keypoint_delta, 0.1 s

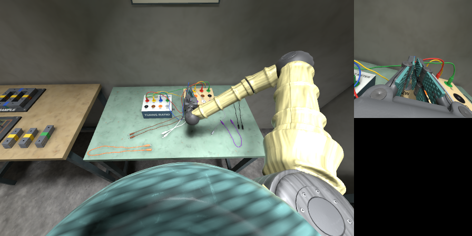R 83 603 686, -2 0 100, 100 0 2, 6. Base. Head -16 53. Camera 809, 0 80 60, 100 0 0

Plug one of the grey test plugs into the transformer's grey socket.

R500506499507508500495507500 B500500500 E500500
